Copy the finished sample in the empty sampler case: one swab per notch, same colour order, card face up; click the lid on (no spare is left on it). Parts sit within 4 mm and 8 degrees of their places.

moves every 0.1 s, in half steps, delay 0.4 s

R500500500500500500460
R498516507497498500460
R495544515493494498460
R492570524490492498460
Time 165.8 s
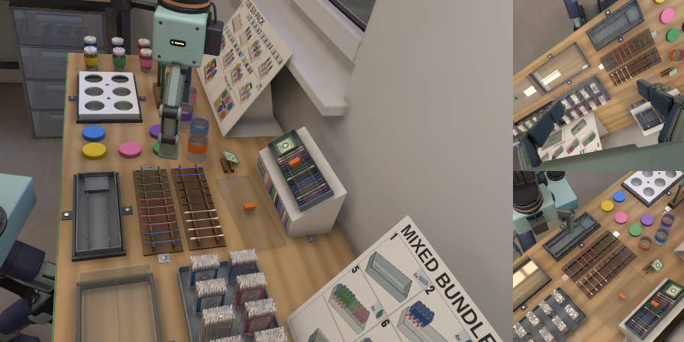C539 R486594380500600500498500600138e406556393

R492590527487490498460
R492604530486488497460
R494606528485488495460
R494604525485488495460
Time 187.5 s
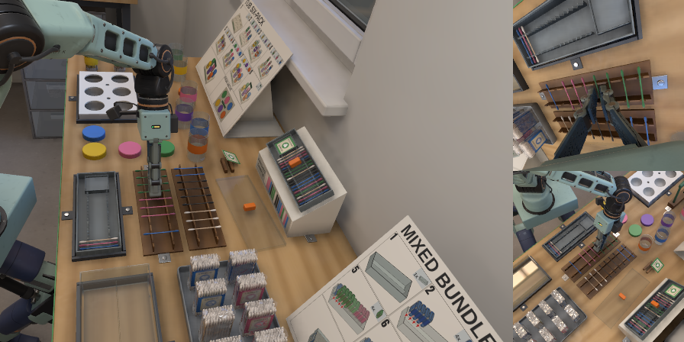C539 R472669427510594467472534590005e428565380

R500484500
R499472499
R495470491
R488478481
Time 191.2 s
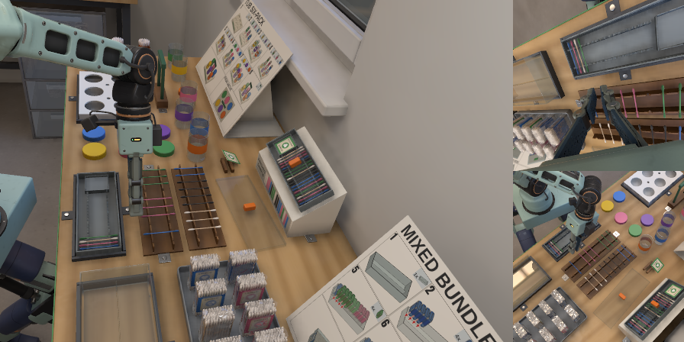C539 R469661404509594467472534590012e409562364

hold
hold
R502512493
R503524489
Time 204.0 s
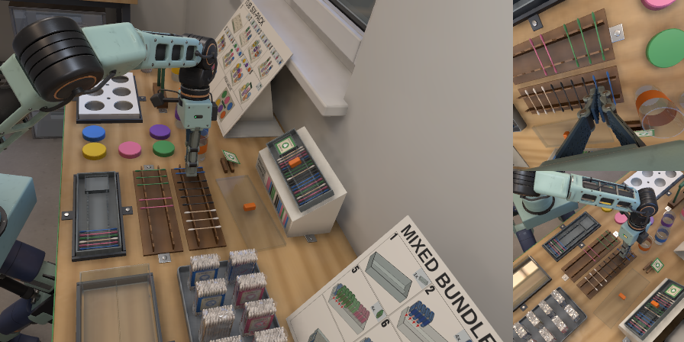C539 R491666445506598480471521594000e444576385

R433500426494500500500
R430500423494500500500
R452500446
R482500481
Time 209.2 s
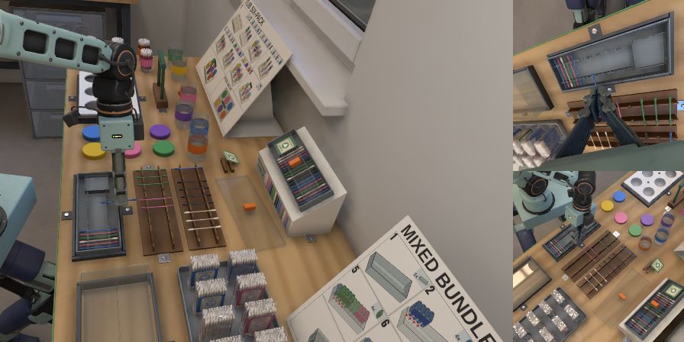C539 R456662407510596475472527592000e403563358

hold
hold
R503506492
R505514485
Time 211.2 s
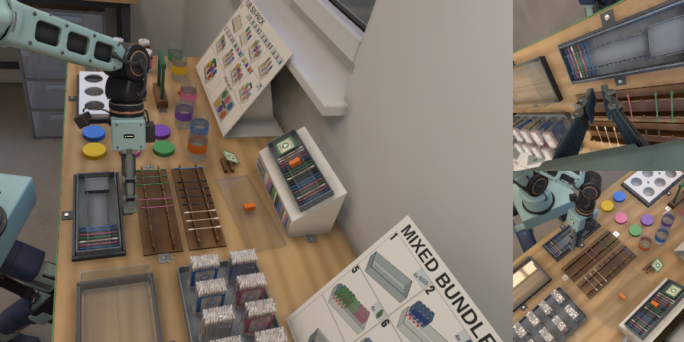C539 R466661406509594467472534590014e405560367

R575506544
R573510541
R559516533
R539520521
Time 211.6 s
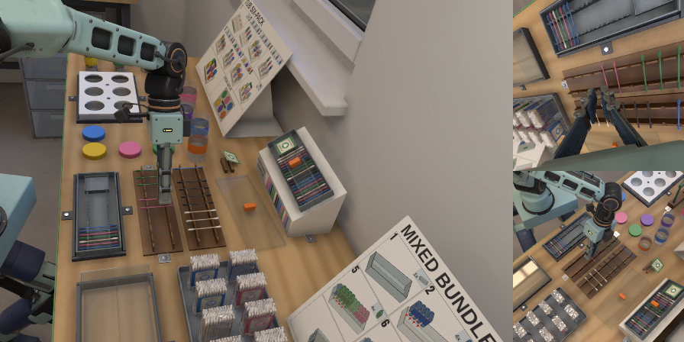C539 R482661415510594467472534590011e421563374

R518516510
R507508504
hold
hold
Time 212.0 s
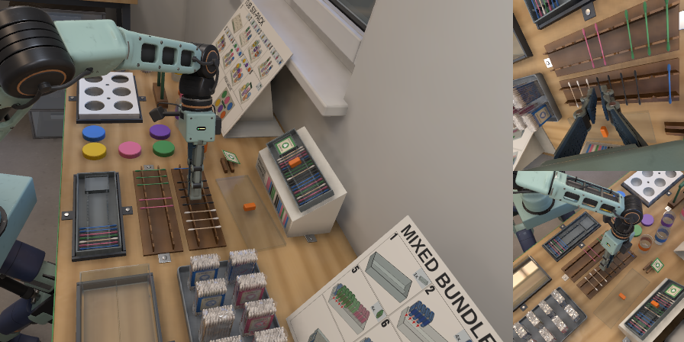C539 R496663423509594467472534590011e438572378

R499502499
R502510493
R502520487
R502520490
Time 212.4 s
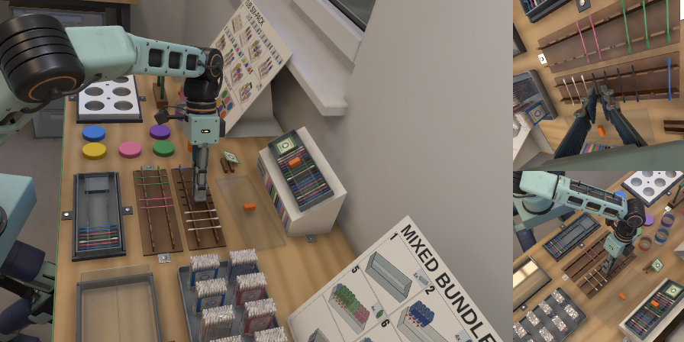C539 R498665424510594467472534590011e441574379

R502512496
hold
R500502500
R500500500500500500489
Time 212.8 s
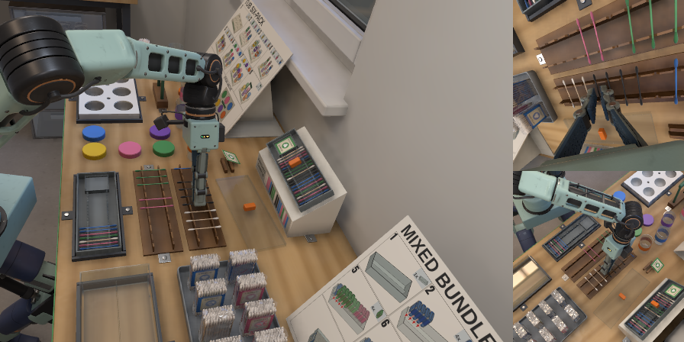C539 R498668422510594467472534590011e441574378

hold
R500500500
hold
hold
hold
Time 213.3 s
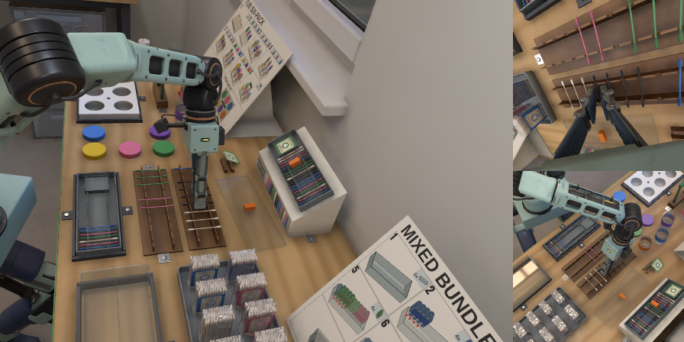C539 R498669422510594467472534590011e441575378

R500498500
R500484500
R499472499
R489470494
R476476489
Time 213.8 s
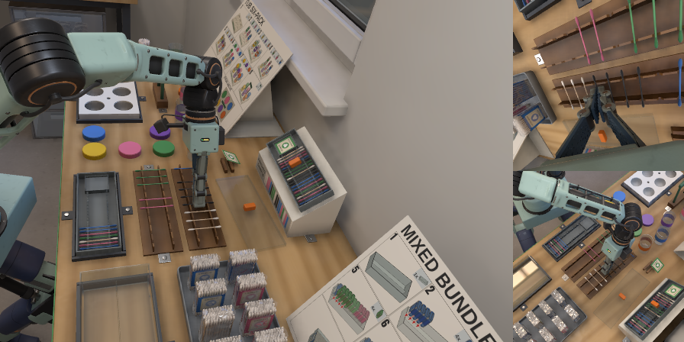C539 R498669422511594467472534590001e441575378

R454486483
R434494474
R423498468
R417498465
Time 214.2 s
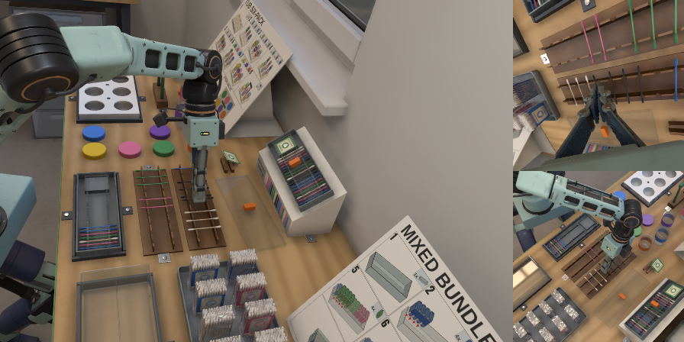C539 R497664421511594467472534590001e439573377

R417498465
R417500468
R417500468e436490464
R416500467e458508432
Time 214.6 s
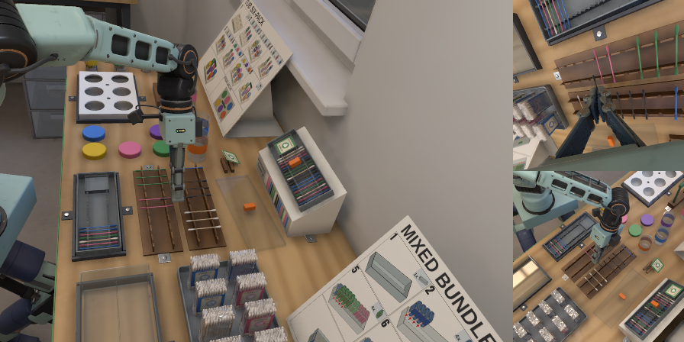C539 R484662416511594467472534590001e426565374

R420502465e472518424
R427508470e479520434
R447516479e488514459
R466520485
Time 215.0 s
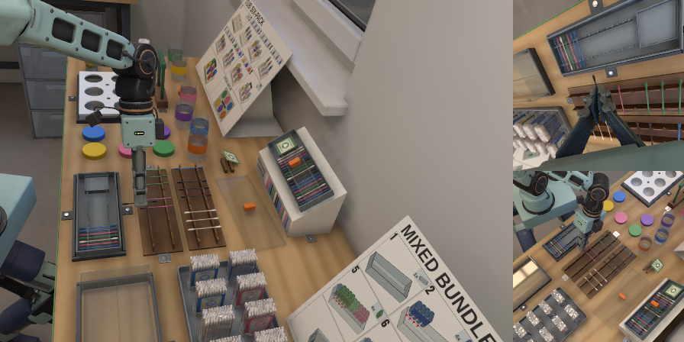C539 R465662409512594467472535590001e407559370

R483514494
hold
hold
hold
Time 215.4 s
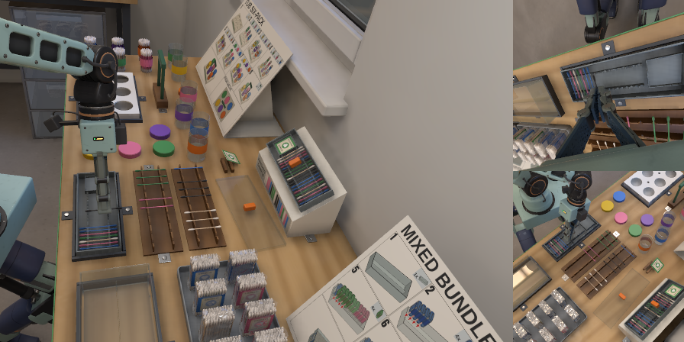C539 R450664403511594467472535590001e402563356

R504506493
R506514486
R505516487
R503512494500500500510
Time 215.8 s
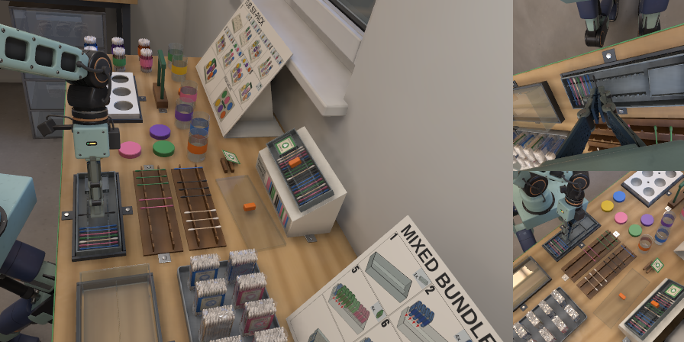C539 R448666402510594467472534590001e401563356

hold
R500502500
hold
hold
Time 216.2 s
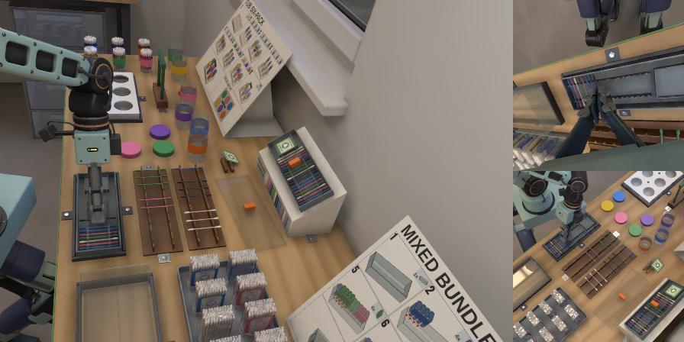C539 R449668400510594467472534590001e401564355

R500500500501500499493
hold
hold
hold
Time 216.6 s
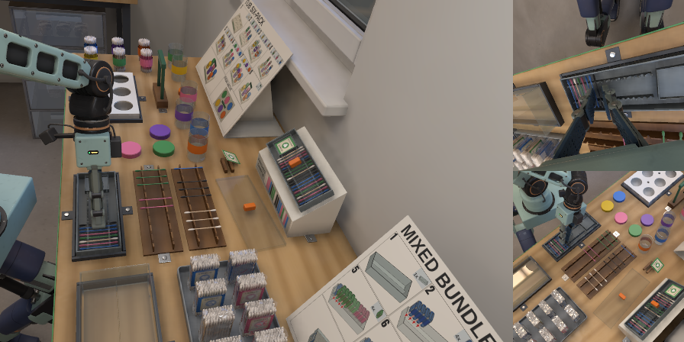C539 R449669400510594467472534590016e401563356

hold
hold
hold
R500498500
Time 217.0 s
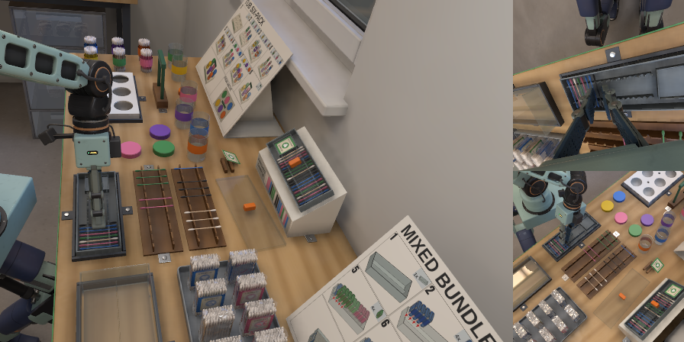C539 R449669400511594468472534590016e401564355

R500486500e502506490
R503472500500500500503e500508486
R510464504e500502494
R522464515e505494511
R543478528e516484546
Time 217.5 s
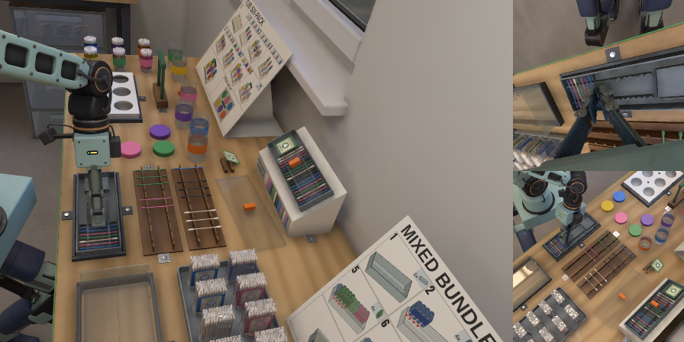C539 R449669400511594468472534590008e401564355

R560492540499500501500e522474576
R570498547e525472593
R574500549e529480591
R571500546e547498561
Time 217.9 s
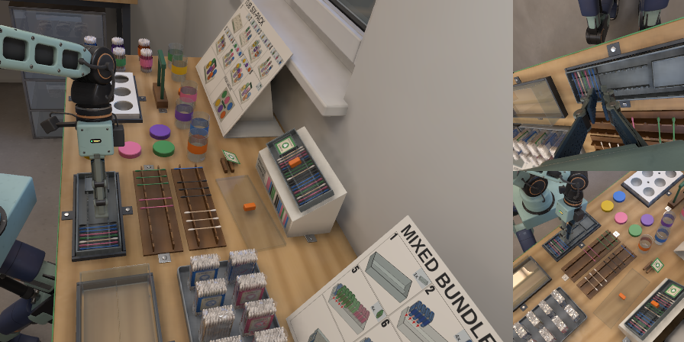C539 R451662401511594468472534590011e401564354

R567500544e577522518
R570502544501500499500e592534504
R574502549e590538514
R575502550
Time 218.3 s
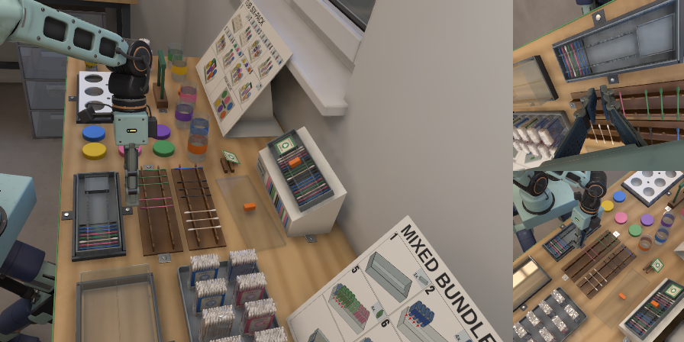C539 R464661409509594467472534590011e407559373

R571508546
R558516538
R542520527
R524518516
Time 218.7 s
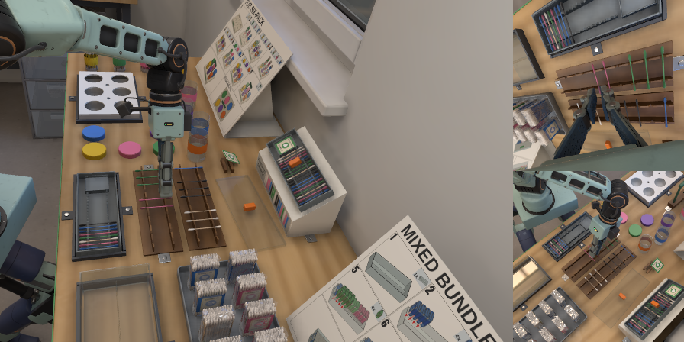C539 R482660421509594467472534590011e427565377

R508510506
R501502501
hold
hold
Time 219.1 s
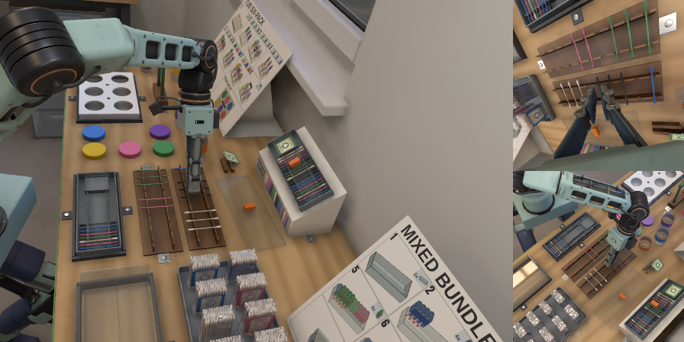C539 R494663429509594467472534590011e441574382

R503512494
R503522489
R504520490
R502512496
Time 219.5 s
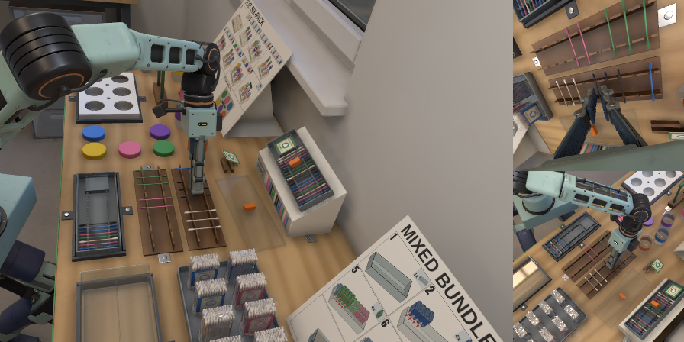C539 R496665429510594467473534590011e442575382

hold
hold
R500500500500500500489
hold
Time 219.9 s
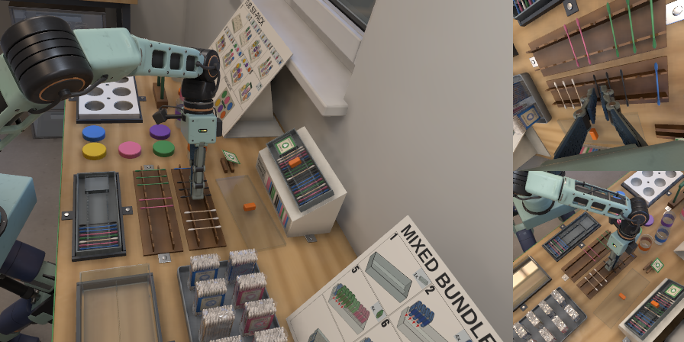C539 R496668428510594468472534590011e443576381

hold
hold
hold
hold
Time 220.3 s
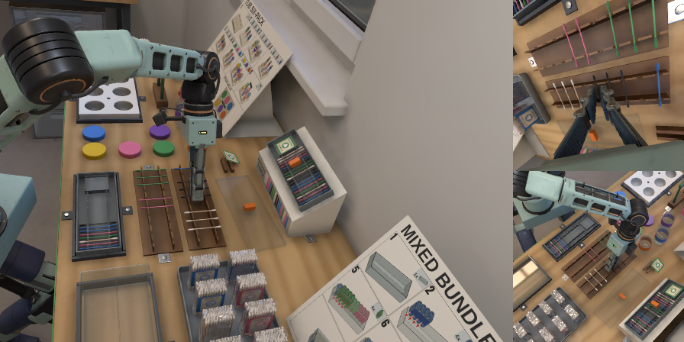C539 R496669428510594468472534590010e443576381

R500498500
R500484500
R499470499
R489470494
R476478489
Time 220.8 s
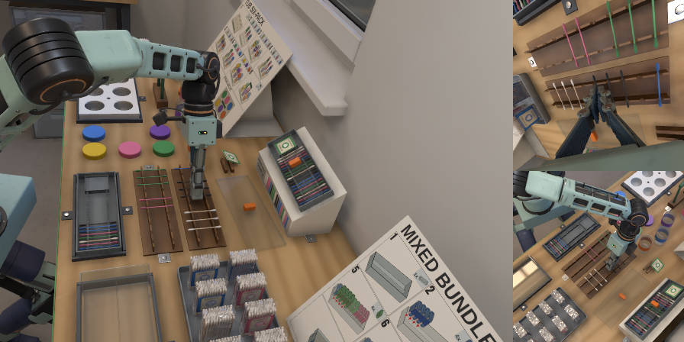C539 R496669428510594468472534590001e443576381

R457486478
R437494469
R423498463
R419498461
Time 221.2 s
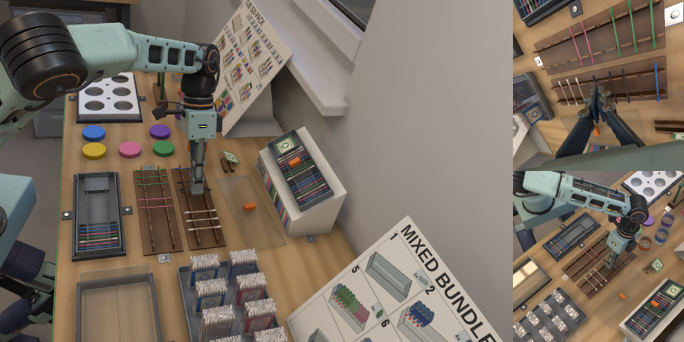C539 R495664427510594468472534590001e440574381

R419498458
R418500460
R418500460e430486461
R416500458e455506432
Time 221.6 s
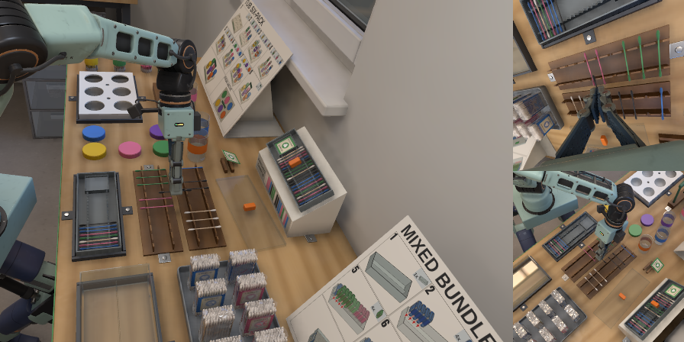C539 R482662421511594468472534590000e428566376

R423504460e472516424
R430508464e480520433
R448516475e490514454
R468520486
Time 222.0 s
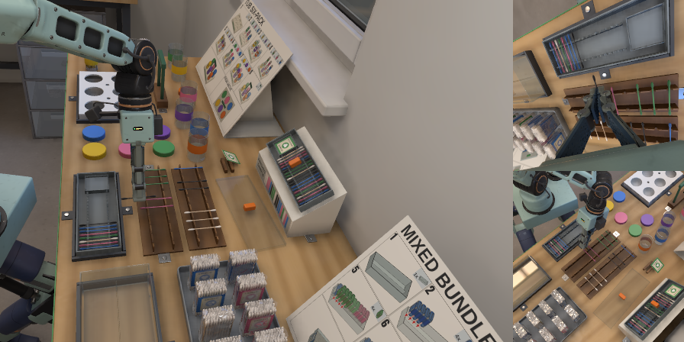C539 R464662413511594467472534590000e409560372

R486514494
hold
hold
hold
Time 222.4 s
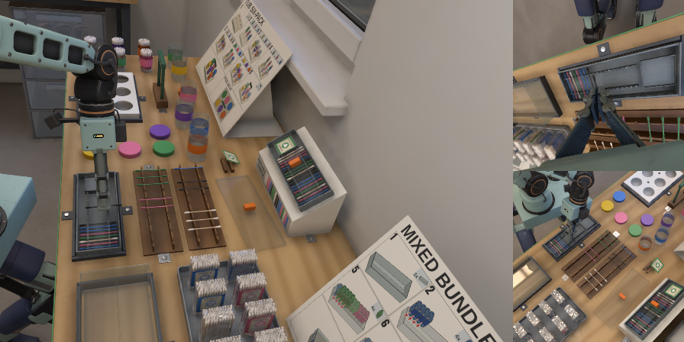C539 R449664405511594468472534590000e403563357

R502506493
R505514485
R505516487
R503512494501500499510
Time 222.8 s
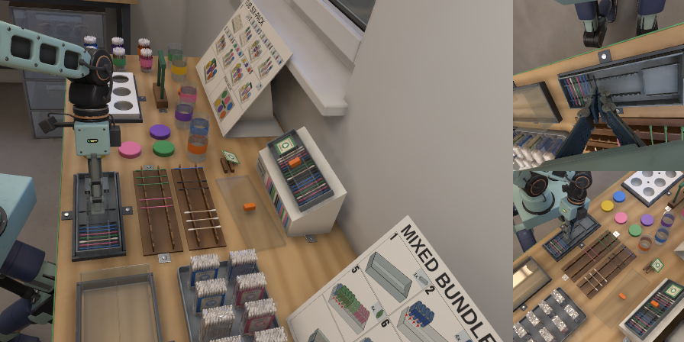C539 R447666404510594467472534590000e403563357

R501506499
R500500500500500500503
R500486500
R503472500500500500496e500508483
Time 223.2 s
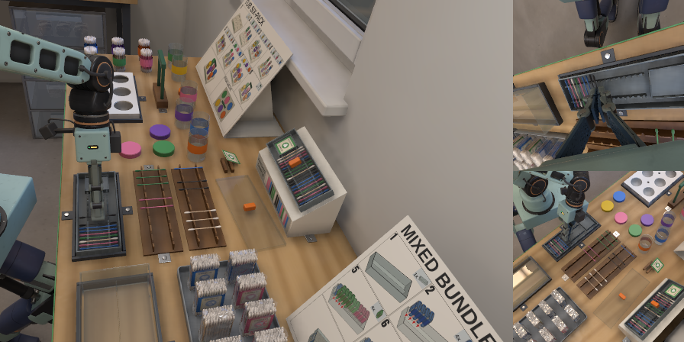C539 R448668402510594467472534590000e403564356

R511464500e502508484
R527464502e503500500
R549476506e509492524
R572492506e520486544
